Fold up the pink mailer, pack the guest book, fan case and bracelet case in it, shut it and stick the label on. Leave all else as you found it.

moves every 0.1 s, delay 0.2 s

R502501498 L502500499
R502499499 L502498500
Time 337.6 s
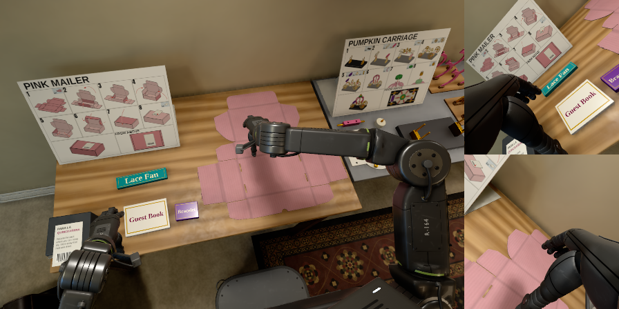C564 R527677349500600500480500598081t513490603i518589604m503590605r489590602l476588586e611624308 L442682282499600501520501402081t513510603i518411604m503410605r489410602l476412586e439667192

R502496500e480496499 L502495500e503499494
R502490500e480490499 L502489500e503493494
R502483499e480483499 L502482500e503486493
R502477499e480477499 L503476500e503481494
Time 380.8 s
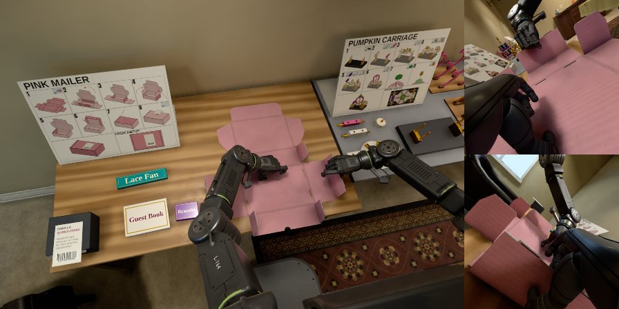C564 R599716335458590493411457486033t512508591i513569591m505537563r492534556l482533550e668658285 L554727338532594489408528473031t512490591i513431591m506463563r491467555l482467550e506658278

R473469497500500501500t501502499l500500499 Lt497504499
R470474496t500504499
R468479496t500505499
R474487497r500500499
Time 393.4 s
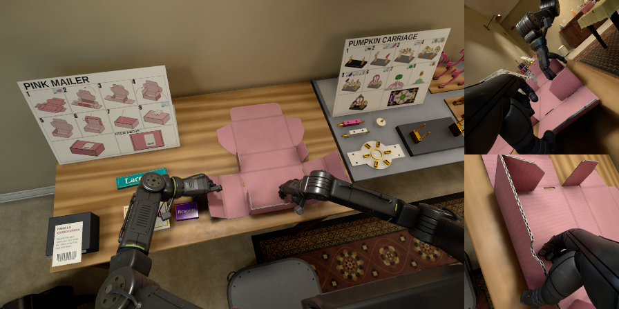C564 R566723314523593472439537570056t513505605i518573605m503575605r490575602l477577591e645668285 L499712317542590509412543481031t513490591i513431591m506463563r491467555l482467550e467649246

L527513504
L528506505
Rt499502500i499514498 L527505504
Rm500504501 L524506504
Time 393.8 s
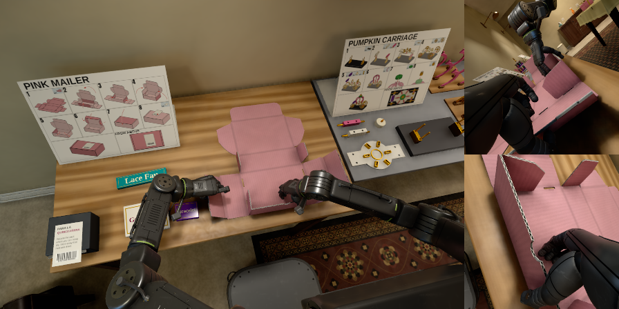C564 R566722314523593472439537570056t513505604i518573606m503575605r490575602l477577591e645668285 L504717318541591509411542481031t513490591i513431591m506463563r491467555l482467550e470652249

L520503503
Ri499515497 L518495503
L518481503
Rt499501500i499516497 L521469503
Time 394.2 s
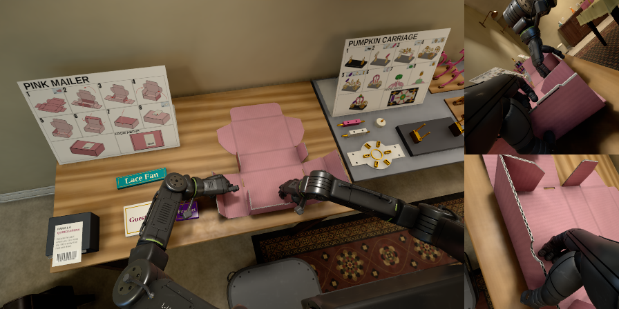C564 R566722314523593472439536570056t513505604i518573606m503574605r490575602l477577591e645668285 L512718319541591509411542481031t513491591i513431591m506463563r491467555l482467550e472654250

L528463504l501501500
Rt499502501 L534463505t500497500
Ri500514498 L538468505
L538474505t500496499e496493503
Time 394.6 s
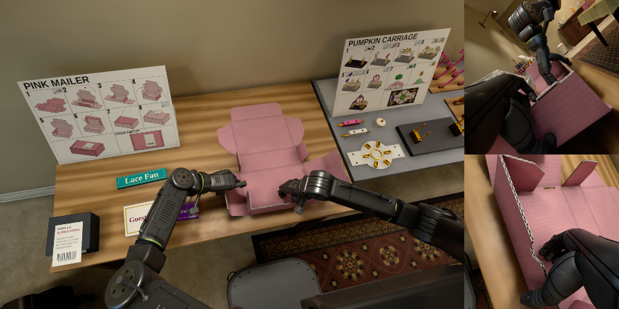C564 R566722314523593472439536570058t512504604i517575605m503574605r490575602l477577591e645668285 L517710320541591509411542481034t513493591i513431591m506463563r491467555l482466550e470652249

L528483504e496495501
Ri500512498 L514491503
Rt500503500i500500501m500501500r500495500l500495501 L494496500t500497499
Rt501508500i500495501m500498500r500494500l500494501 L479498497
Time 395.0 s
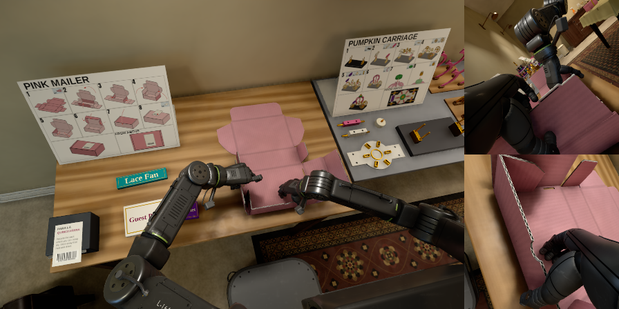C564 R566722314523593472439536570060t512503605i518576605m503575606r490575602l477577591e645668285 L528701322541591509411542481032t513492591i513431591m506463563r491466556l482467550e469650252

Rt501510500i500493501m500497500 L473494496
Rt500509500 L473488496t499498499
Rt499505500i500496500m500500499 L475478496t499499499
Rt499502500i500497500 L478471500499500502500t500501500
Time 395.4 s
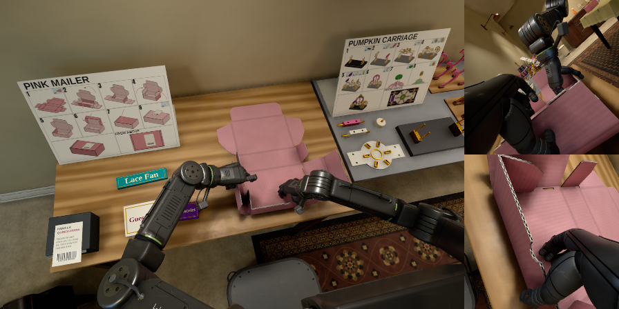C564 R566722315522593472439536571055t514505604i518575605m503572606r490570602l477571592e645668285 L522699321541591509411542481030t513489591i513431591m506463563r491467555l482467550e467648250

Rt499500501 L493480518498500508500t500502500
Rt499500501i500498501 L511494539497500515500
Ri500499501m500501501 L525509557496500520500e526498555
Rt499502500 L530517564496500521500t500501500e536498563
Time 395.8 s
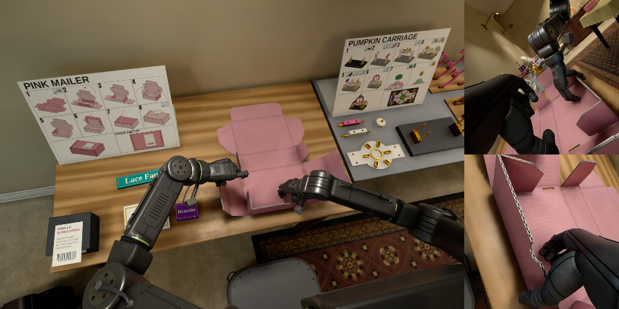C564 R566723315523593472439536571059t514502604i518574605m503573605r490569602l477571592e645668285 L516692323538592508410539481030t513489591i513431591m506463563r491467555l482467550e463644248

Rt499504500i500498500 L528521563496500520500e541496561
Rt499508501i500497501m500499500 L525521557497500517500
Rt499507501 L518515540499500512500
Rt499505501i500498501m500501500
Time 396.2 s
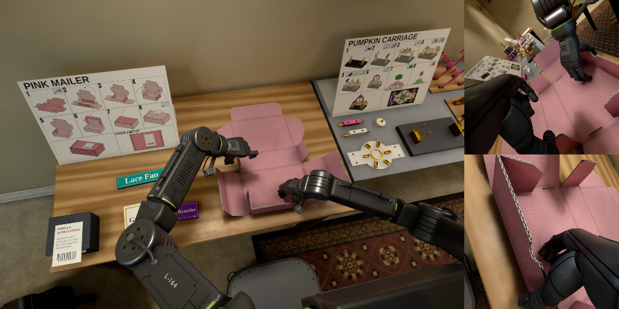C564 R566723315522593472439536570060t514501604i518574605m503573605r490569602l477571592e645668285 L522696340520598504404521480031t513490591i513431591m506463563r491467555l482467550e474643268

Rt499503500i500499500
hold
Rt499504500
hold
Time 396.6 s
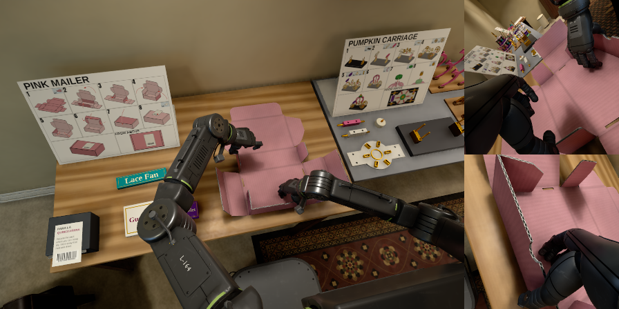C564 R566723315522593472439536571060t514501604i518574605m503574605r490569602l477571592e645668285 L526699350510599502403511480031t513490591i513431591m506463563r491467555l482467550e483643279

Rt499503501 L502502500
hold
Lt501504504i500495503m499500504r500500501
Lt501514508i501481504m498490520r500500510l500500504
Rt499504500 Lt501525508i503468501m498461534r498480535l499494524
Lt500532498i505470496m498434524r497443538l495467537
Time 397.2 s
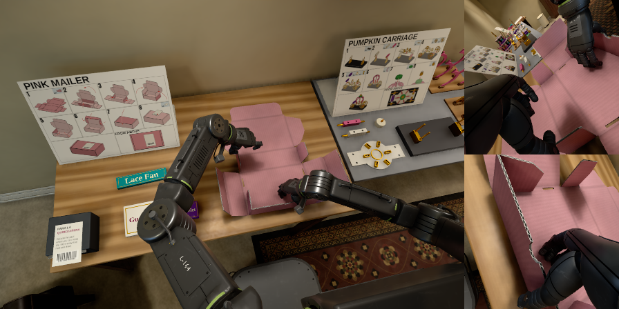C564 R566723315523593472439536571061t514500604i518574605m503574605r490569602l477571592e645668285 L526700350510599503403511479031t513491591i513430591m505463563r491467555l482467550e483643279

Lt499526491i504482495m500438506r498430521l492433518
Lt499515490i502490496r500447499l492438497
Lm501486494l497463484
Lt500502497r501488493l499486488
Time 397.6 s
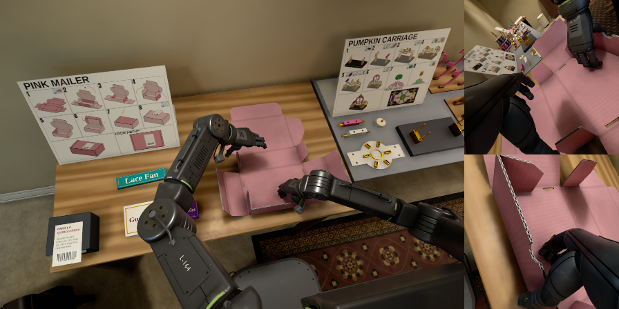C564 R566723315523593472439536570060t514501604i518574605m503573605r490569602l477571592e645668285 L526700350510599503403511479081t513525595i517395592m503403597r489417598l478434588e483643279

L500501500499500501500t500498502i500503503m500503503r500500502l502502502
L498503501499499503500t500491507i500509507m500510507r500509507l502509508
Rt499502500 L496506503499499505500t500489509i500514510m500513509r500512509l502509509
L494508504499499506500t500490507i500514509m500512508r500513508l501508507
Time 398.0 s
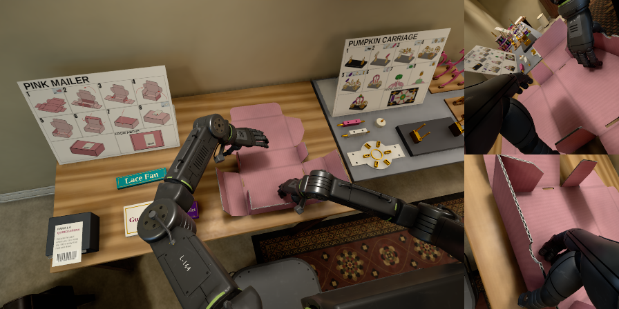C564 R566723315523593472439536571060t514501604i518574605m503573605r490569602l477571592e645668285 L526700350510599502403510479081t513530590i517390591m504390592r490391590l475397573e483643279

L494508504499500506500i500513508m500512507r500512506l500510507
Ri500500501 L495507504499500505500t500495503i500512506m500512505r500513503l500509506
L496507503499500505500t500495502i500513503m500512502r500511501l500509505
L497507502499500504500t500494503i500512502m500511501r500511500
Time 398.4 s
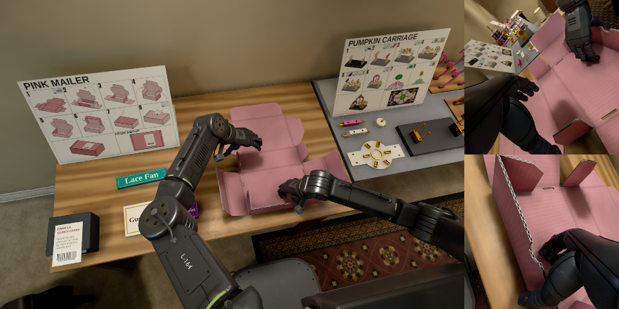C564 R566723315523593472439536571059t514502604i518574605m503573605r490569602l477571592e645668285 L524701351506600501403506478081t513519599i517405601m504404602r490406600l476408583e484642280

L498508501499500503500t500492503i500510500m500512500r500513500l500504502
L499509501t500489503i500511500m500513500r500513500
L499510501t500489502i500511500m500512500r500512500l501504502
L500511500t500491501i500511500m500512500r500512500l501509502
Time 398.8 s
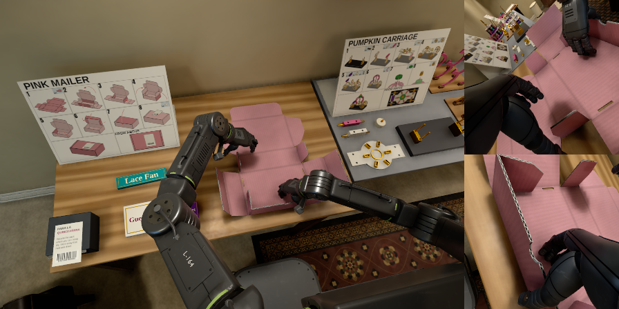C564 R566723315523593472439536571059t514502604i518574605m503574605r490569602l477571592e645668285 L522703351500600500402500479078t513512603i517422606m504421605r490423602l476418589e485642281

L501511500t500490500i500511500m500512500r500512500l500509502
L501513500t500489500i500512500m500512500r500512500l500510501
L501514500t500489500i500513500m500512500r500507500l500512500
L501517500t500489500i500507500m500505500r500505500l500512500
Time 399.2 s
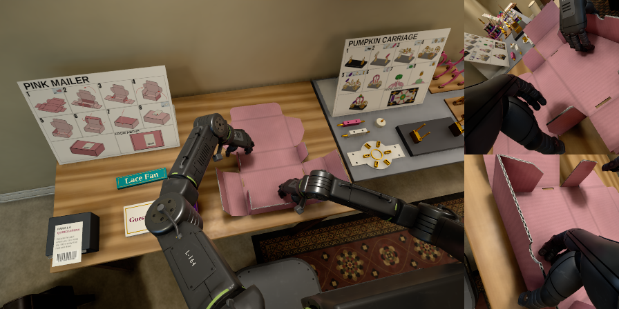C564 R566723315522593472439536571059t514502604i518574605m503574605r490569602l477571592e645668285 L521706352500600500402500479053t513500605i517435606m504435605r490437602l477426591e487643282

L502518499t500489500i500505500m500505500r500503500l500511500
L501515499t500488500l500505500
Lt500487500l500505500
Lt500493498i500504498m500503499l500504500
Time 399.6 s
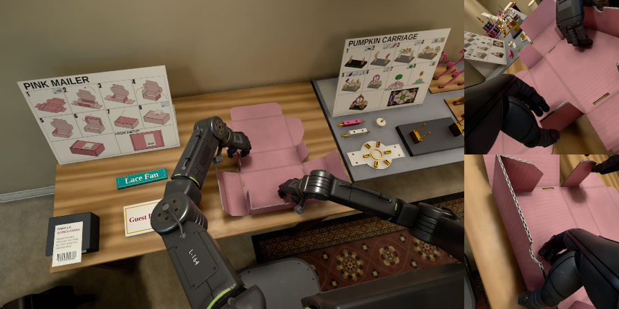C564 R566723315522593472439536571059t514502604i518574605m503574605r490569602l477571592e645668285 L521711352500600500402500479025t513485605i517448606m504447605r490448602l477441592e489644282

Lt500498500i500502500m500502500r500502500l500502500
Lt500496500l500503500
Lt500492498i500503499m500501499r500502500
Lt500499500i500501500m500501500
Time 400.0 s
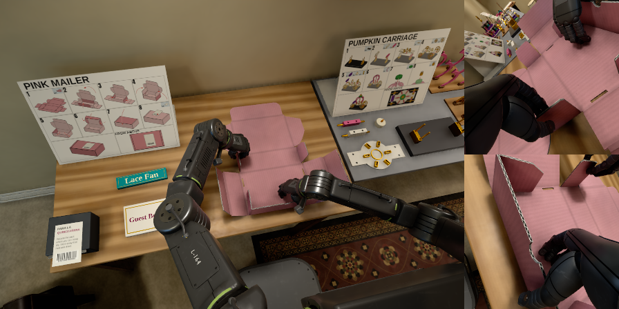C564 R566723315522593472439536571059t514502604i518574605m503574605r490569602l477571592e645668285 L521713352500600500402500479011t513474604i517451605m504451605r490449602l477447592e490645282

Lt500498499i500502499r500503500l500504500
Lt501491497i500506498m500502499r500506500l500507500
Lt500498501i501504500m500504500r500504500l501505500
Lt499505501i500499501r500504500l501504500
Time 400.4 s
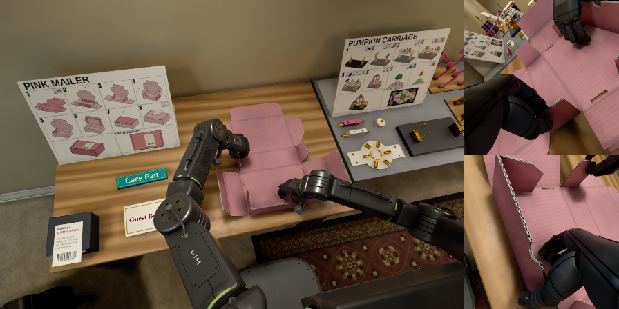C564 R566723315522593472439536571059t514502604i518574605m503574605r490569602l477571592e645668285 L521713352500600500402500479006t513470604i517453605m504452605r490451602l476450592e490645282

Li500497500m499503500
Lt500497500i500502500m499500500r500504500l500503500
Lt502484495i500508497m500502498r500501500l500501500
Lt503475489i499514494m501505497
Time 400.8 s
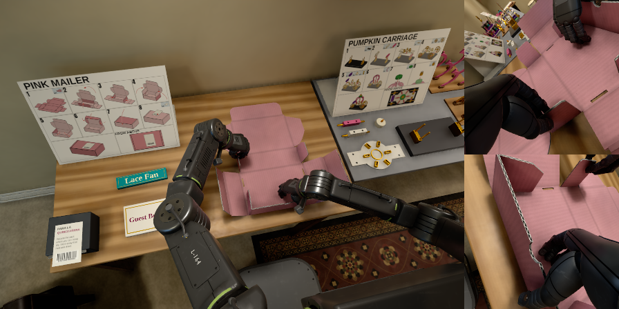C564 R566723315522593472439536571059t514502604i518574605m503574605r490569602l477571592e645668285 L521713352500600500402500479004t512471604i517454605m504455605r490457602l477456592e490645282

Lt504474486i499514493m501507496r500502499l500501500
Lt503476487r500503499
Lt503480491i500513495m500507497r501506497
Lt503478489i502514494
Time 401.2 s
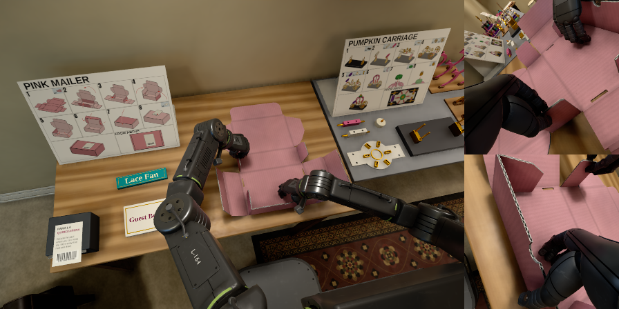C564 R566723315522593472439536571059t514502604i518574605m503574605r490569602l477571592e645668285 L521713352500600500402500479000t513466603i517456605m504455604r489457602l477457592e490645282

Lt504476488i502515493
Li500514493
Li496512494r501502499
L502499495504500502500t502479490i497511495r500499501
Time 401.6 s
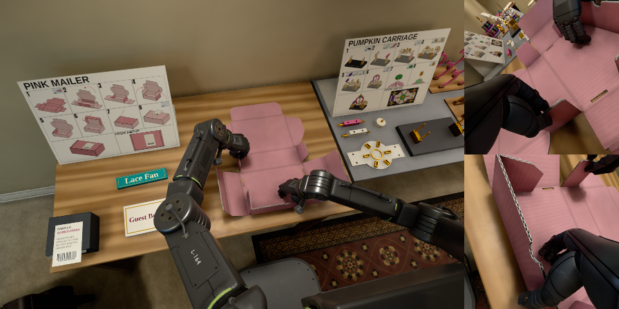C564 R566723315522593472439536571059t514502604i518574605m503574605r490569602l477571592e645668285 L521713352500600500402500479000t513466603i521457605m503456604r490460601l477458592e490645282

L504496487511500503500t501484493i498509495m500505497r500498501
L505494478518500504500
L507494471522500504500t502481492i498512495m501506497r500499500e450502452
L508497467523500504500t502479490i499513494m501507496
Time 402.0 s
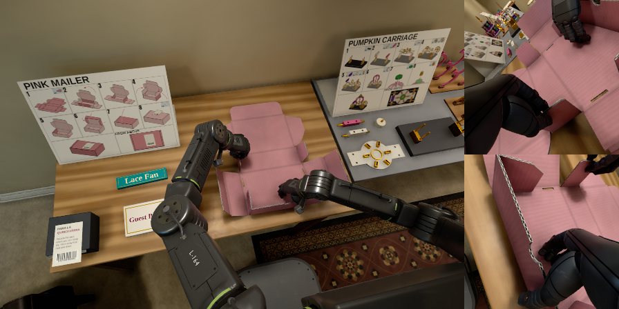C564 R566723315522593472439536571059t515502604i518574605m503574605r490569602l477571592e645668285 L521713351498600504402499479000t513466603i518456605m503455605r490462600l477458592e487645280

L509500465523500504500t503477488i499515493m501508496
L510504465523501504500
L510509465523501504500t502476487i495515493m501509496l500501500
L510513466523501505500t502475487r499497502
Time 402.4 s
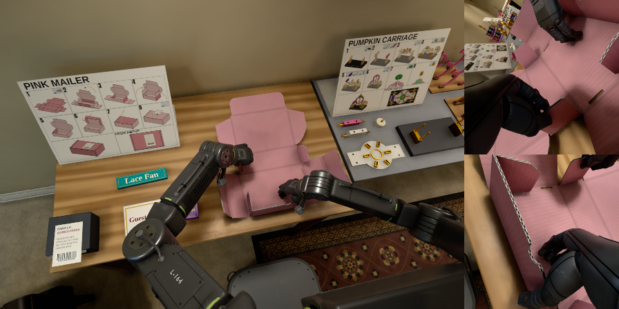C564 R566723314522593472439536570059t514502604i518573605m504573605r490569602l477571592e645668285 L523710344493595529403499478000t513466603i522456605m503455604r490463599l477458592e475646267

L509517468522501505500t503474486m500507497
L508521470522501505500
L507524473522501504500
L507527476522501504500
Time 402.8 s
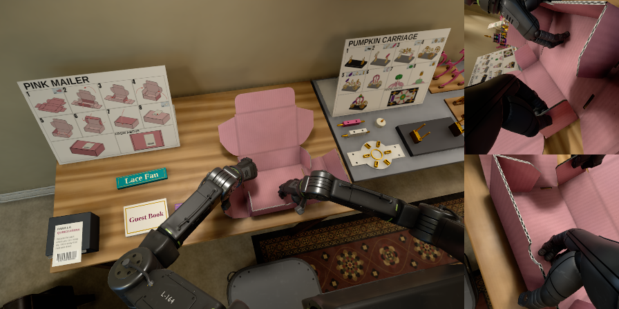C564 R566723314522593472439536570059t514502604i518573605m504574605r490569602l477571592e645668285 L525710336487583554403500478000t513466603i516456605m504455604r490464597l477459592e470650253

L506528481521500505500
L504528486521500505500
L503525491521500505500
L501522496517500504500r499493505
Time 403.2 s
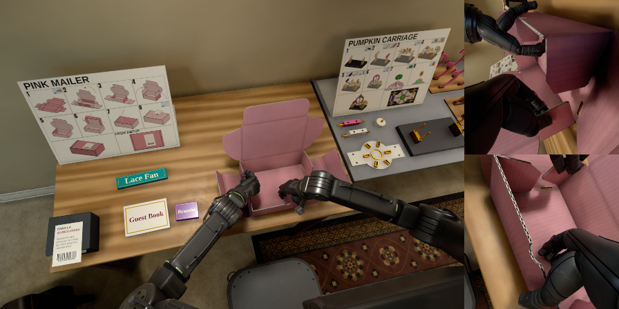C564 R566723314522593472439536570059t514502604i518574605m504574605r490569602l477571592e645668285 L526713329485567572402501479000t513466603i516456605m503456604r491466596l477459592e475660236

Rt499500501 L500518501510500503500
R505501499499497499500m500501500r500501500l500501500e491498508 L499514504
R506485498502492502500t499498500i500503500m500504500r500506501l500505499e504489516
R507469498506487506500t499497500i500505500m500506500r500511500l500509498e516480525
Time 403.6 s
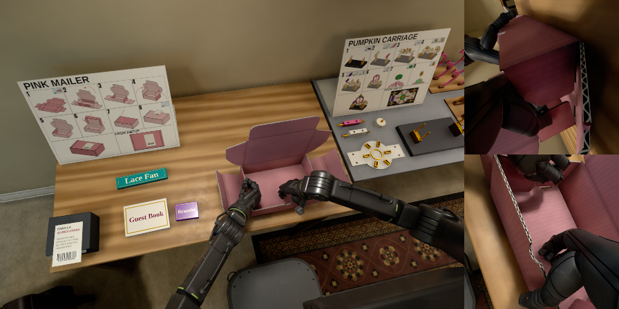C564 R566722314523593472439536570060t513502604i518574605m504574605r490569602l477571592e645668285 L527717326482545587402500479000t513466603i516456605m503456604r491466595l477459592e484667225

R508455500508484509500t500496500i500506500m500506500r500511500l500509497e521475526
R513454502509483510500t500497500m500504500l500506498 Lr499492506
R518460505509484510500
R524468509509484511500t500506500i500493500m500493500r500493500l500492502
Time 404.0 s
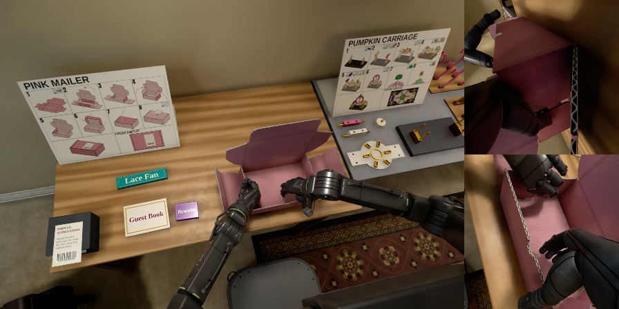C564 R567715314520596480430529565069t512498604i518580605m503580605r490579602l477579590e652663290 L527717327481545588402500479000t513466603i516456605m503456604r491466595l477459592e485668225

R532477512509484512500t500512500i500488500m500488500r500489500l500490503
R540484515509484514500t500512500i500489500m500488500r500489500l500492502
R545489517509484515500t500511500i500489500m500488500r500489500l500491500
R548491518509484515500t500511500i500488500m500488500r500488500l500488500
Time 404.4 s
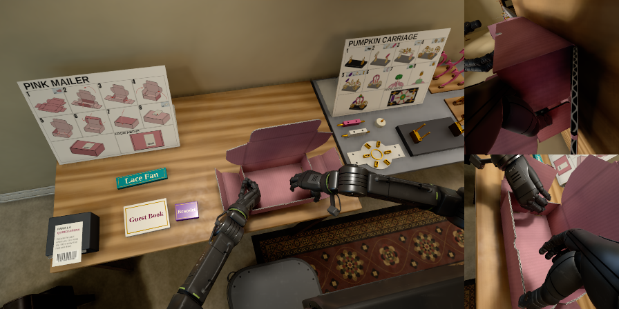C564 R572703316513599491418515555064t513500605i518577606m503577605r490578602l477576591e666655291 L527717326481545587402500479000t513466603i516456605m503456604r491466595l477459592e485667225

R548492519509484515500t500510500i500490500m500495500r500489500l500490500
R549492519509483514500t500508500m500495500r500495500
R550493520509483514500t500503500m500497500r500497500
R552494521509484514500i500498500m500498500
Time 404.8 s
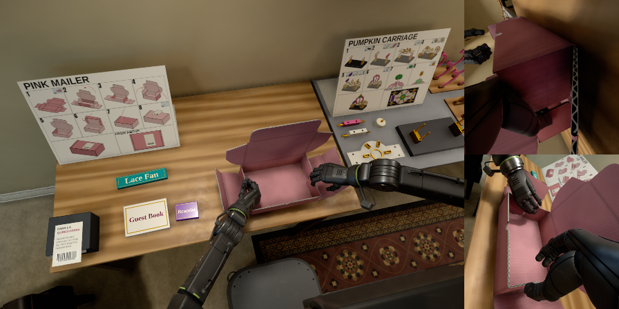C564 R587698322495600503407494538031t513516605i518560606m504561605r490561602l477562592e682642287 L527717326481545587402500479000t513466603i516456605m503456604r491466595l477459592e484667225

R553495522509485514500t501508498i500495499m500497499e517480486
R551494522509485515500t500501500i499500500m500499500
R549492521509484516500i500501500
R540493518509486515500
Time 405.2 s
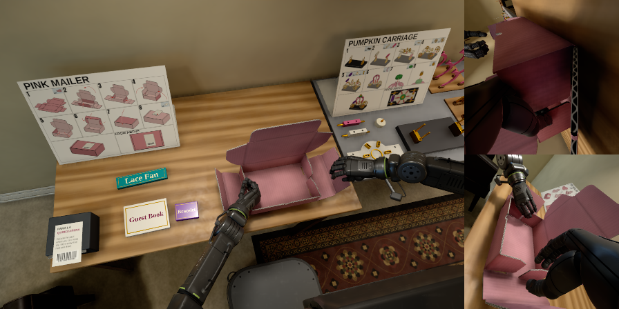C564 R601696328479597510404478519023t513521604i518556605m504558605r490558602l477560592e692629283 L527717326481545587402500479000t513466603i516456605m503456604r491466595l477459592e484667225

R526496512i500501500
hold
L499509503499499500500
hold
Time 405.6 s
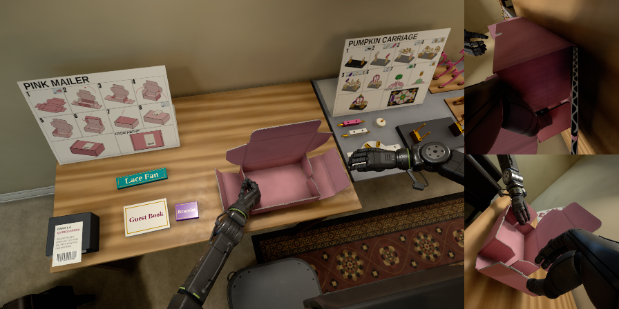C564 R613692334463592515408462502024t513521605i518557605m504558605r490558602l477560592e694631277 L527717326481545587402500479000t513466603i516456605m503456604r491466595l477459592e484667225

hold
hold
R508513505500501504500
R513522508500502508500 Lt503475487i500515493
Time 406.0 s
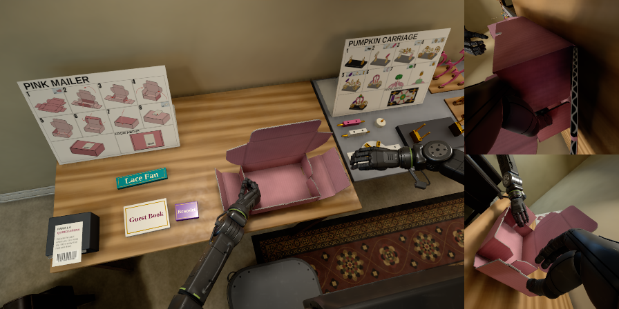C564 R614692334461591515408460501024t513521605i517557605m504558605r490558602l477560592e694631277 L527717326481545587402500479000t513466603i516456605m503456604r491466595l477459592e485668225

R517529509500503510500
R516531509500503510500 Lt503476488m500506497
R509536506500502508500
R502542503500501507500t500499500i500501500m500501500r500501500 Li497514493r499491506
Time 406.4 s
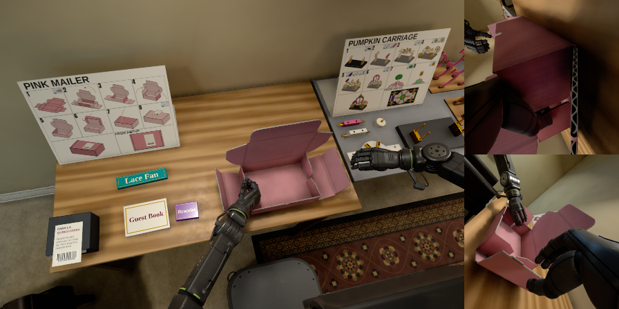C564 R617696335455588516411455502024t513521605i517558605m504558605r490558602l477560592e693635276 L527717326481545587402500479000t513466604i519456605m503456604r491466595l477459592e485668225

R496545500500501505500e475538495
R494544499500500504500t500498500i500502500m500502500r500502500l500502500e474536494
R490537500500499502500
R487528501500497501500t500498500i500502500m500502500r500502500l500502500
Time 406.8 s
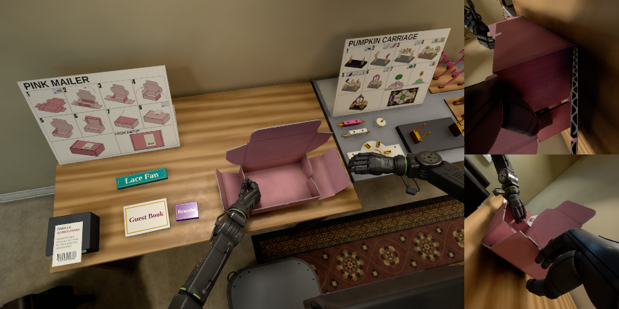C564 R618705336449584517415447504025t513521605i517558605m504558605r490558602l477560592e686646274 L527717326481545587402500479000t513466604i517456605m503456604r491466595l477459592e485668225

R486517501500497501500t500498500i500502500m500502500r500502500l500502500
R486508501501496501500t500498500i500502500l500502500
R484497502502495503500t500496500i500504500m500504500r500504500l500504500
R480489502503494505500t500498500i500502500m500502500r500502500l500502500
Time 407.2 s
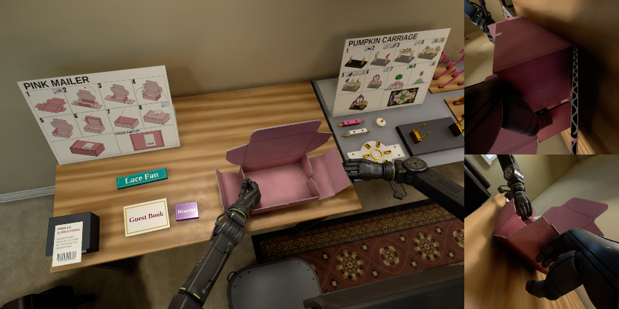C564 R614716336445582516417445502029t513518605i517560605m503561605r490561603l477562592e679655274 L527717326481545587402500479000t513466604i515456605m503456604r491466595l477459592e485668225

R474484502504494508500t500496500i500504500m500505500r500504500l500504500
R469483501505493509500t500498500i500501500m500502500r500502500l500502500
R463485499505494510500t500496500i500503500m500505500r500503500l500503500e488508505
R459489498505494510500i500503500m500503500e485511505
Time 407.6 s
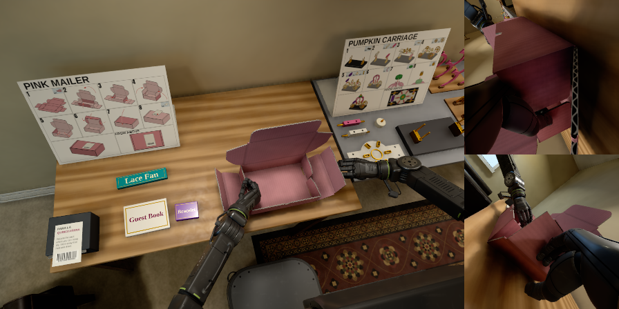C564 R608713335441579515420441496036t512515605i518564605m503563605r490564603l477566592e677656275 L527717326481545587402500479000t513466604i515456605m503456604r491466595l477459592e485668225

R455495495505497509500i500504500m500502500e483513502
R455500494504500506500i500504500
R462503495503501499500i500504500m500499500
R472505496503501492500
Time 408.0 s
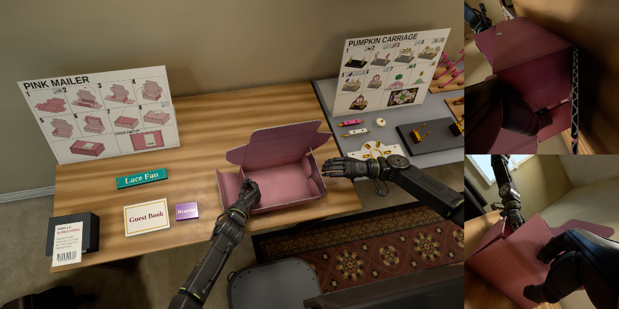C564 R595708334432572515427433487042t512512605i517565605m503568605r490567603l477569592e673659276 L527717326481545587402500479000t513466604i515456605m503456604r491466595l477459592e485668225

R482506498503500485500
R489506500503499482500
R494507501502499480500i501500500
R497508501502499481500t500502500i501498500m500499500r500499500l500499500
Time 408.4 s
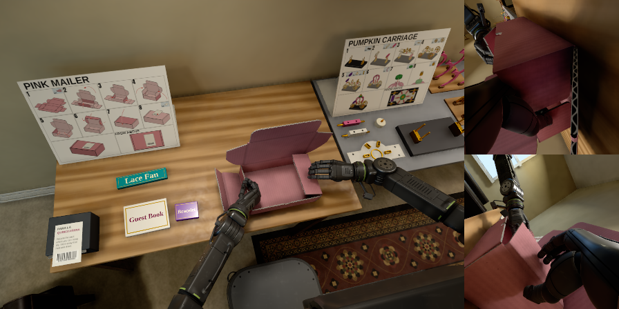C564 R584708332435574519424437485044t512511605i517569605m503567605r490567603l477569592e671660276 L527717326481545587402500479000t513466604i515456605m503456604r491466595l477459592e485668225

R499511501501499484500t500504500
R500514501500499488500t501509499i500495500m500497499r500497500l500497500
R501517502499499491500t501517497i500491500m500495499
R502518502499498492500t501512498i500492500r500495500l500496500
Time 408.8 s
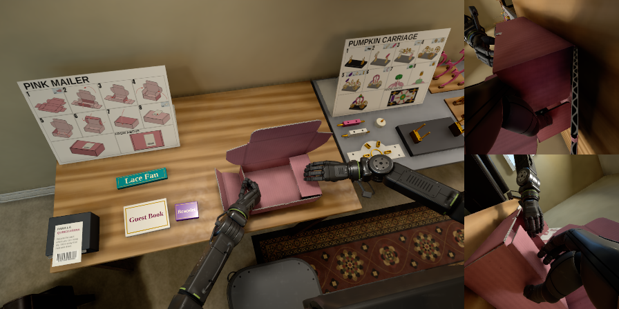C564 R583710331450584520414453483043t512512605i518569605m503566605r490567603l477568592e674655281 L527717326481545587402500479000t513466604i515456605m503456604r491466595l477459592e485668225

R501518502499498493500t501502500i500496500m500498500
R501519502499498493500t502500500
R501519502498499493500e490497516
R503518502498499493500t502505500i500496500m500497500r500497500l500496500e491497516
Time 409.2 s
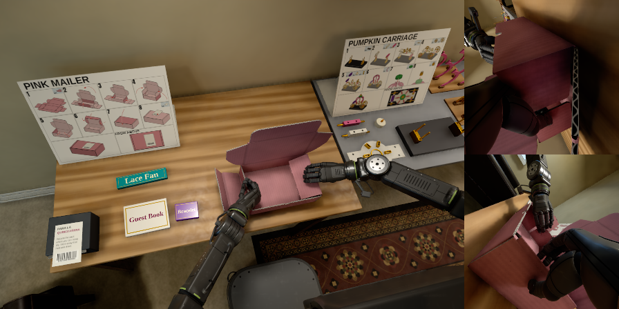C564 R584714331459589520409463482030t511521604i518565605m503563605r490562603l477564592e674654284 L527717326481545587402500479000t513466604i515456605m503456604r491466595l477459592e485668225

R503514502e492497513
R503510503m500496500r500497500e493499510
Rt501507499i500495499m500496500r500498499l500497500
Rt501508498i500495499m500496499r500497499l500497500
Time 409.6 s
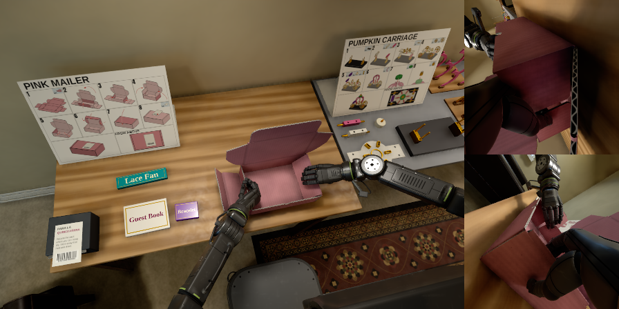C564 R584718331466592519407469481028t513521604i518562605m503561605r490559603l477561592e672653286 L527717326481545587402500479000t513466604i515456605m503456604r491466595l477459592e485668225

Rt501509498i500495499m500496499
Rt501509498i500495499m500496499l500498500
Rt501510497i500495499m500496499
R500506503500500500500t501512497i500494499m500495499r500498500
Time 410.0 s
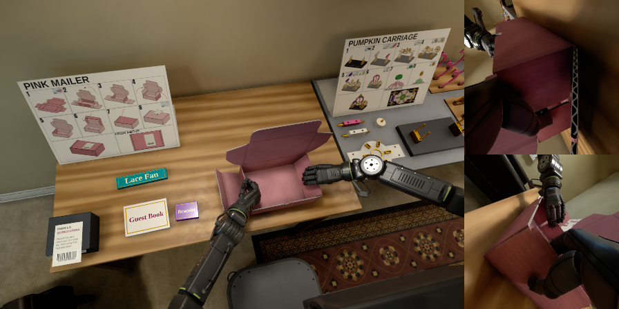C564 R584719331466592518407470481022t513524604i518559605m503559605r489558602l476558592e672653287 L527717326481545587402500479000t513466604i515456605m503456604r491466595l477459592e485668225

R500508504501499500500t501513496l501499500
R500509504t501514496i500493498m500495499r500497499
R500509504t501515496
Rt501515495i499493498m500495499r500497499
